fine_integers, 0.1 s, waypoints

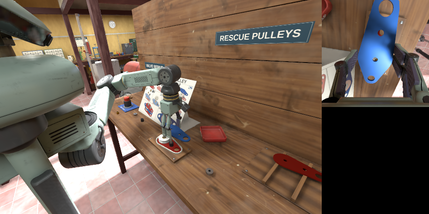R 543 -143 100, 1 0 -100, -99 13 -1, 71. Base. Camera 93 -444 467, 71 56 -42, 59 -80 -8
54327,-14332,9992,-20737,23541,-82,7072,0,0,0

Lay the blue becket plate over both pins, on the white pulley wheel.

54345,-9994,8951,-20754,23505,-89,6168,-8,-44,-1
